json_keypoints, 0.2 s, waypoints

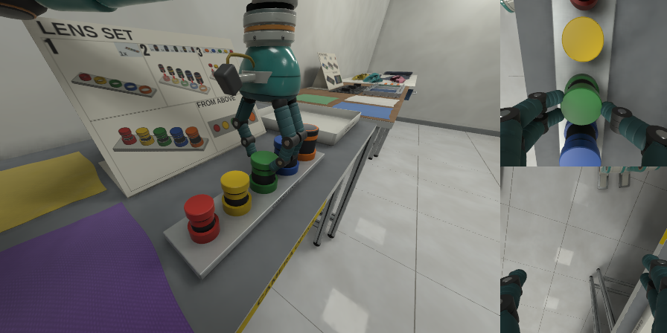R 412 -295 255, 1 0 -100, 0 100 0, 126, tips 0 -75 146, 12 74 147, -12 74 147. L 433 95 77, 0 0 -100, 38 93 0, 39, tips 0 27 144, 12 -29 146, -12 -29 146. Base. Head 20 32. Camera 189 30 209, 80 29 -53, 34 -94 0
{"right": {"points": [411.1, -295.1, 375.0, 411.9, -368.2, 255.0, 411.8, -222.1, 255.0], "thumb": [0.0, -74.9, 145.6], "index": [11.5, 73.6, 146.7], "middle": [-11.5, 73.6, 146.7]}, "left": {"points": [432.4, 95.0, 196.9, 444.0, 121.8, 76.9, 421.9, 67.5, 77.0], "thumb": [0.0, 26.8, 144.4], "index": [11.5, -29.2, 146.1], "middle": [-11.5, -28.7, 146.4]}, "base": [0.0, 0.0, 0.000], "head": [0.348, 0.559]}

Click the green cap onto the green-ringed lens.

{"right": {"points": [411.1, -295.0, 374.9, 412.0, -368.2, 254.9, 411.8, -222.1, 254.8]}, "left": {"points": [432.3, 94.9, 197.9, 441.6, 115.9, 77.9, 424.3, 73.4, 77.9], "thumb": [0.0, 27.8, 144.4], "index": [11.5, -30.2, 146.1], "middle": [-11.5, -29.7, 146.3]}, "head": [0.346, 0.558]}
